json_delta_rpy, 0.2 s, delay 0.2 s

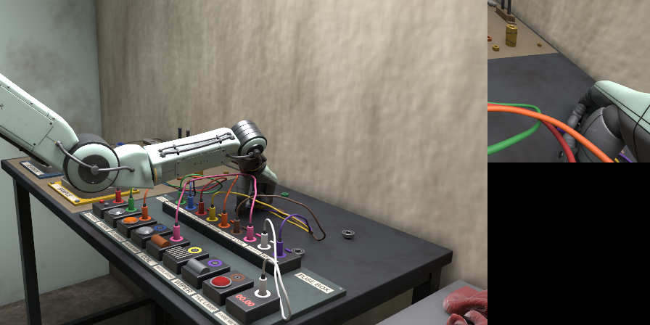R 692 -375 -3, 3 19 -98, 99 -11 1, 2, tips 22 40 128, 25 69 131, 8 52 90, -13 48 80. Base. Camera -471 -829 476, 89 36 -27, 38 -93 2

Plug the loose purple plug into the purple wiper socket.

{"arm": {"grip": 0.00, "thumb": {"thumb_x": 1.9, "thumb_y": 10.8, "thumb_z": -5.5}, "index": {"index_x": 2.8, "index_y": -10.3, "index_z": -5.7}, "middle": {"middle_x": 0.0, "middle_y": -1.0, "middle_z": -2.0}, "ring": {"ring_x": 0.0, "ring_y": 0.0, "ring_z": -2.0}}}
